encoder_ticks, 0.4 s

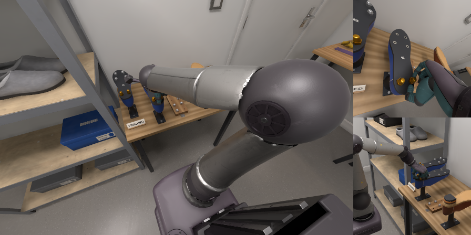R joints 94 7 108 115 -46 49 73, 467 1 167, -1 0 -100, 82 -57 0, 13, tips 18 27 106, 17 66 108, 7 44 64, -10 41 58, -22 41 52. Torso joints 508. Base. Camera 9 123 626, 56 -25 -79, -40 -91 0
3114,2125,3276,3359,1530,2609,2874,13,18,27,106,17,66,108,7,44,64,-10,41,58,-22,41,52,508,0,0,2048

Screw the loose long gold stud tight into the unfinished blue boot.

3028,2537,3273,3362,1427,2588,2304,13,18,27,106,18,66,107,7,44,73,-10,41,63,-22,40,57,508,0,0,2048
